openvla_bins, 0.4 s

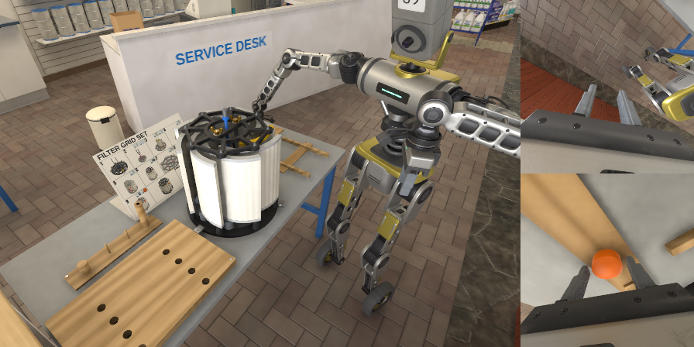R -40 -168 1605, -17 82 54, 48 55 -68, 66. L 360 27 745, 1 78 63, 29 -61 74, 39. Base. Camera 887, 0 -77 -63

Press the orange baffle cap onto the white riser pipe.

128 131 130 128 128 128 153 128 128 128 128 128 128 90 128 128 128
